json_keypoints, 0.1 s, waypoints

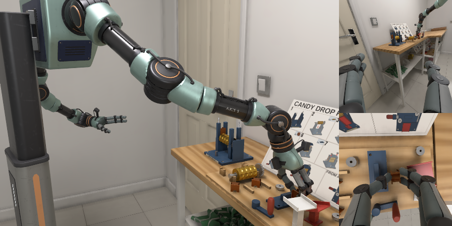R 443 -731 917, 30 -20 -93, -30 -95 11, 14, tips 0 -16 144, 12 15 146, -12 15 146. L 373 224 931, 44 -90 -2, -88 -43 -19, 126, tips 0 75 145, 12 -74 147, -12 -74 147. Base. Camera -316 -1098 1339, 60 76 -23, 78 -62 -2
{"right": {"points": [407.8, -706.4, 1029.4, 448.3, -714.7, 915.5, 438.3, -746.6, 919.2], "thumb": [0.0, -15.9, 144.3], "index": [11.5, 14.7, 146.2], "middle": [-11.5, 14.9, 145.9]}, "left": {"points": [320.7, 332.0, 933.4, 308.9, 192.9, 917.0, 437.9, 255.4, 945.3], "thumb": [0.0, 75.2, 145.4], "index": [11.5, -74.1, 146.5], "middle": [-11.5, -74.1, 146.5]}, "base": [0.0, 0.0, 0.000]}

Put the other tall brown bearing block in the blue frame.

{"right": {"points": [435.4, -646.9, 1075.3, 473.9, -661.4, 962.1, 467.9, -680.4, 964.3], "thumb": [0.0, 5.1, 135.3], "index": [11.5, -2.3, 139.2], "middle": [-11.5, -1.0, 139.9]}, "left": {"points": [320.2, 332.7, 934.3, 308.4, 193.9, 916.1, 437.2, 255.8, 946.3]}, "base": [-0.2, -0.1, 0.000]}
